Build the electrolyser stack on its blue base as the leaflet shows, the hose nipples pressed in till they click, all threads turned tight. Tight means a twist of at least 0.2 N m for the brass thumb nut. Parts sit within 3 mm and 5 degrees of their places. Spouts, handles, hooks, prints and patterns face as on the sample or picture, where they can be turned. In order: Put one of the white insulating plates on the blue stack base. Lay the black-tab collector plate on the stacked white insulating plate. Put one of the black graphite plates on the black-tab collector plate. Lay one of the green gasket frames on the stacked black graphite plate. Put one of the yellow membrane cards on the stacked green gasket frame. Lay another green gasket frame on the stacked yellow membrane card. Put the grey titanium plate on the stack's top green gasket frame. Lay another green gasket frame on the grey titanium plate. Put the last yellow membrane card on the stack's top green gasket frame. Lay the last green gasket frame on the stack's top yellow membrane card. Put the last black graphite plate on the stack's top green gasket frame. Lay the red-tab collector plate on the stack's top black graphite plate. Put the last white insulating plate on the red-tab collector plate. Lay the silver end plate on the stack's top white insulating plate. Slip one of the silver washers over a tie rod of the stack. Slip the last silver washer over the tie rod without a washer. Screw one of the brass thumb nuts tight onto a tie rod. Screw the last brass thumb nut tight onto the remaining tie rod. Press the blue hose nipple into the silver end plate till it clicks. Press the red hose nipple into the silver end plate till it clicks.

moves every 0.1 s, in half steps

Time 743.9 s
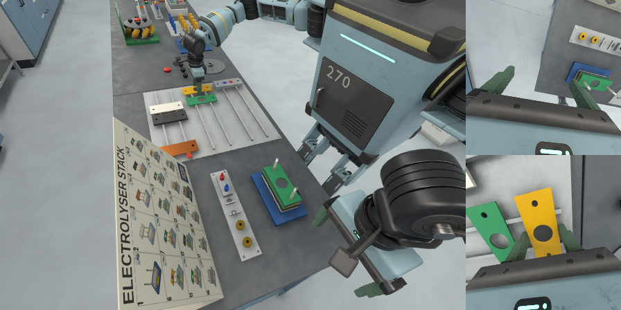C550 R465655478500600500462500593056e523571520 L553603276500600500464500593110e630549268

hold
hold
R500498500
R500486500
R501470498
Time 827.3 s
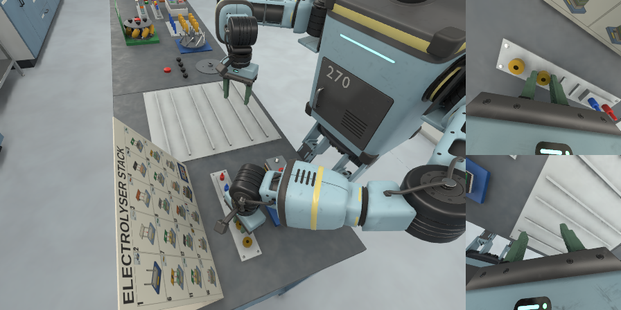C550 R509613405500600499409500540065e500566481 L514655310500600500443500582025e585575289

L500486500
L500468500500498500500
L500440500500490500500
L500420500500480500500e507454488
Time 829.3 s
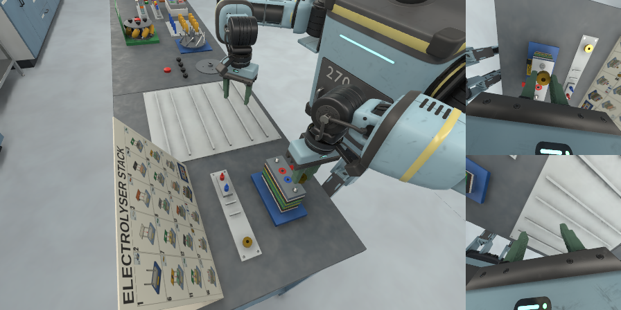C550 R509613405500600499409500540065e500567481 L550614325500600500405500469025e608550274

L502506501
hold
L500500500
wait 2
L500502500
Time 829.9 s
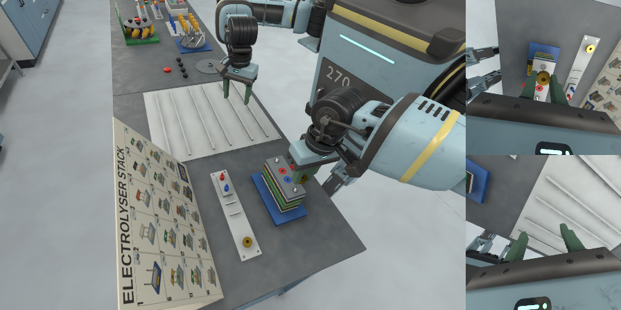C550 R509613405500600499409500540065e500567481 L550615325500600500405500469025e608550274

L500506500
L500510500
L500512500
L500510500
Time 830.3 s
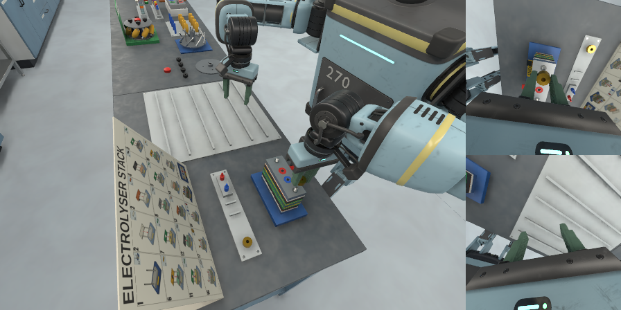C550 R509613405500600499409500540065e500567481 L550617325500600500405500469025e608551274

L500510500
L500510500
L500510500
L500510500
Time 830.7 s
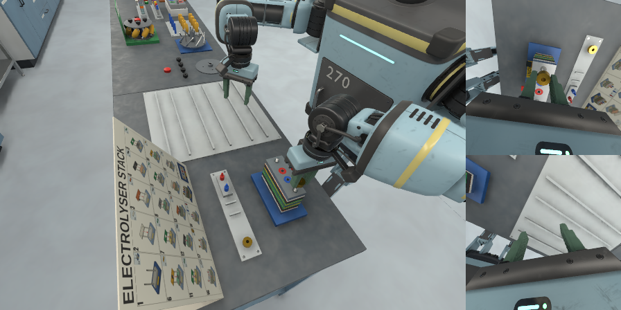C550 R509613405500600499409500540065e500567481 L550619325500600500405500469025e607552274

L500510500
L500510500
L500508500
L500510500
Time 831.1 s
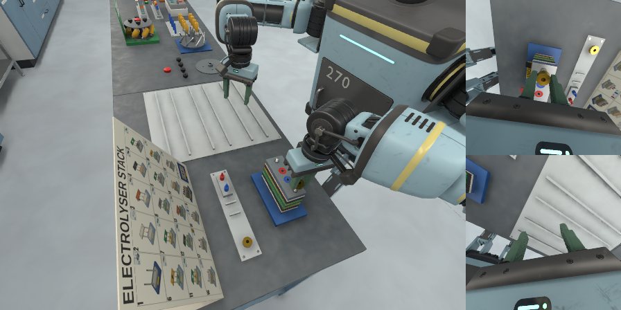C550 R509613405500600499409500540065e500567481 L550621325500600500405500469025e607553274

L500510500
L500510500
L500510500
L500510500
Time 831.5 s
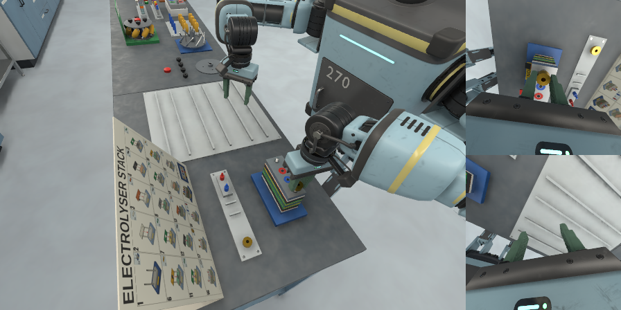C550 R509613405500600499409500540065e500567481 L550623325500600500405500469025e607555274

L500510500
L500508500
hold
hold
L500504500500500500504
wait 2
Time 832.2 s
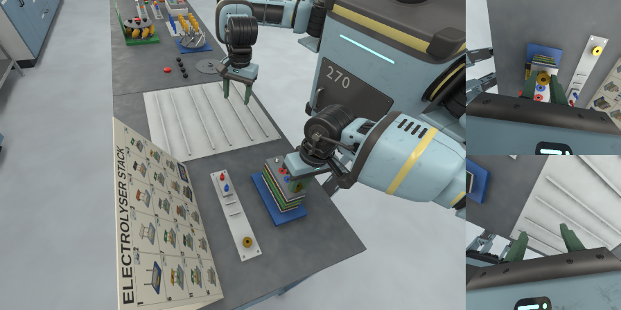C550 R510613405500600499409500540065e500567481 L550625325500600500405500469025e607555274

hold
L500504500500508500500
L500504500500536500500e500496500
L500504500500570500500
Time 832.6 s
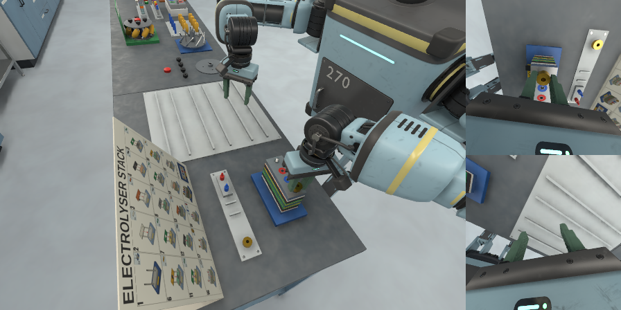C550 R510613405500600499409500540065e500567481 L550625325500600500401500487025e607555274

L500504500500594500500
L500504500500604500500e500502500
L500504500500608500500
L500504500500610500500
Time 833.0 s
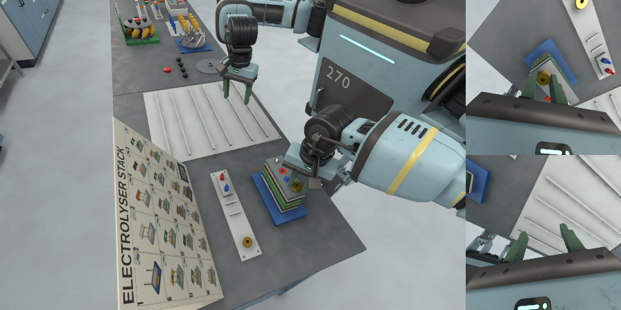C550 R509613405500600499409500540065e500567481 L550625325500600500419500558025e607555274

L500504500500610500500e500500500
L500504500500612500500
L500504500500612500500
L500504500500610500500e500502500
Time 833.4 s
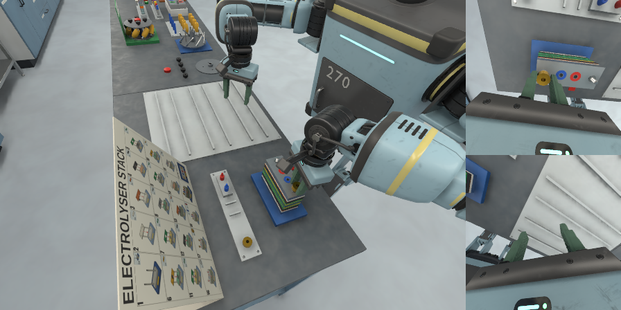C550 R509613405500600499409500540065e500567481 L550625325500600501486499599025e607556274

L500504500500610500500
L500504500500610500500
L500504500500610500500e499500502
L500504500499610502500
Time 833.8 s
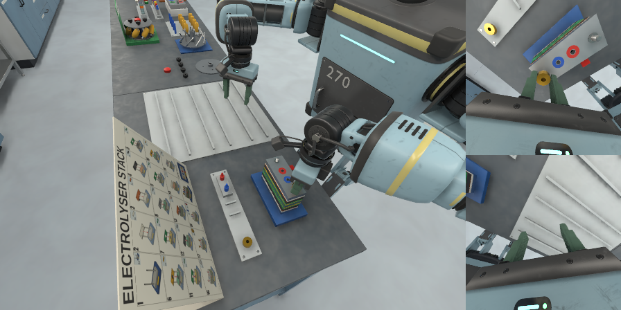C550 R509613405500600499409500540065e500567481 L550625325500600501561499579025e607556274

L500504500499610502500
L500504500498610499500e497502501
L500504500498610499500
L500504500500610500500
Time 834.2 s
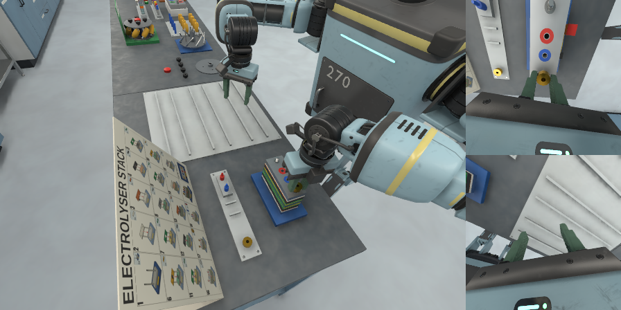C550 R509613405500600499409500540065e500566481 L550625325500600500599500511025e607556274

L500504500500610500500e498500499
L500504500500610500500
L500504500500610500500
L500504500499610502500e499500502
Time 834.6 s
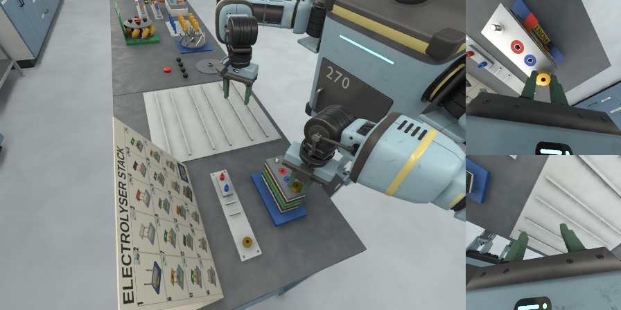C550 R509613405500600499409500540065e499567481 L550625325500600501577500436025e607556274

L500504500499610502500
L500504500498612499500
L500504500498612499500e499500502
L500504500500608500500
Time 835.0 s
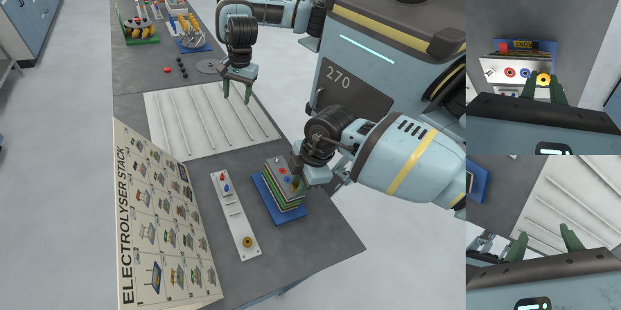C550 R509613405500600499409500540065e500567481 L550625325500600500507500400025e607556274

L500504500500598500500
L500504500500580500510
L500504500500548500509e497498501
hold
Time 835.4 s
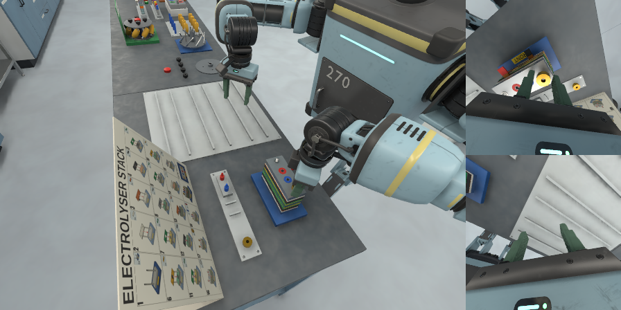C550 R509613405500600499409500540065e500567481 L550625325500600501460501408034e607557274

hold
L500500500500492500500
L500500500500462500500
L500500500500430500500
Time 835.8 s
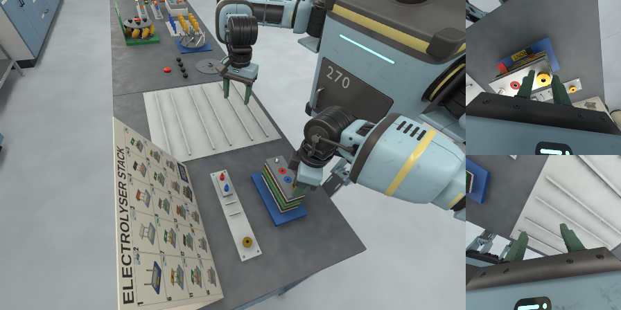C550 R509613405500600499409500540065e500567481 L550625325500600501478500402034e607556274

L500500500500406500500e500498500
L500502500500396500500
L500500500500392500500
L500500500500392500500e500498500
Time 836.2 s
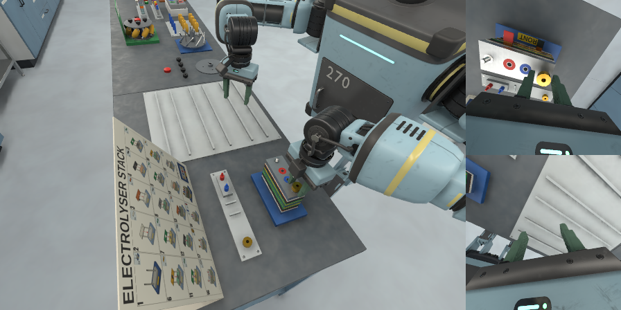C550 R509613405500600499409500540065e500567481 L550625325500600500551500414034e607557274

L500500500500390500500
L500500500500390500500
L500502500500392500500e500498500
L500500500500392500500
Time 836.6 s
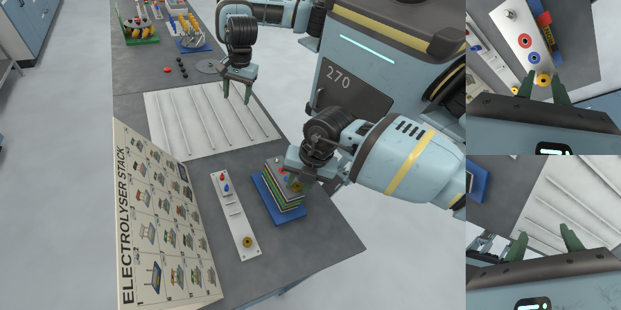C550 R509613405500600499409500540065e500567481 L550625325500600500597500477034e606556274

L500500500502390501500
L500502500502390501500e504498498
L500500500500392500500
L500498500500392500500
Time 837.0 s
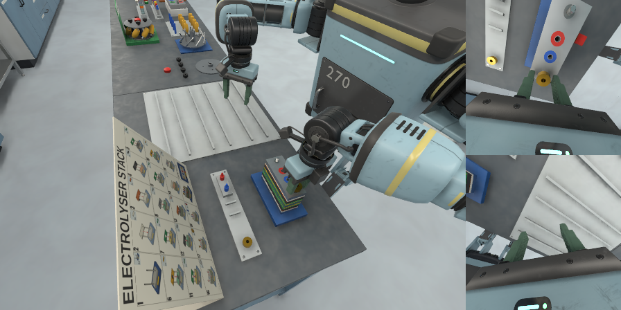C550 R509613405500600499409500540065e500567481 L550625325500600500584500554034e607556274

L500500500500390500500e500498500
L500502500500390500500
L500500500500392500500
L500500500502392501500e503498499
